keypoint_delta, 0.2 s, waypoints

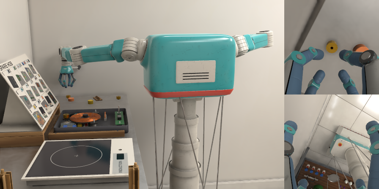R 462 369 1992, 0 100 -1, -21 -1 -98, 126, tips 0 -73 123, 72 0 123, 0 72 123, -72 0 123. L -474 411 1936, 0 100 -1, 99 0 -12, 37, tips 0 25 123, 25 0 124, 0 -25 123, -25 0 123. Base. Camera 1296, 0 24 97, 100 0 0

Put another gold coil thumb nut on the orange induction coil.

R500500500i500500500 L500512499504501500495501501i500500500m500501500r500500500 B500500500
